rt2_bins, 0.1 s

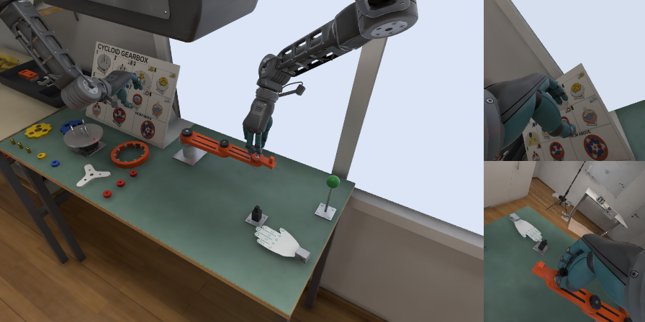R 287 -34 952, 0 1 -100, -100 -4 0, 17, tips 16 30 124, 24 60 125, 6 63 125, -10 43 55. L 221 398 1018, 50 15 -85, -81 -25 -53, 52, tips 15 -14 124, 24 -81 126, 7 -80 125, -10 -40 66. Base. Camera -370 -406 1555, 63 41 -66, 55 -84 0

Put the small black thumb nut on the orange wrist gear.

0 128 128 126 128 128 128 250 128 128 128 128 128 128 128 127 127 128 128 128 128 128 128 128 128 128 116 128 128 128 128 128 128 128 128 128 128 128 128 128 128 128
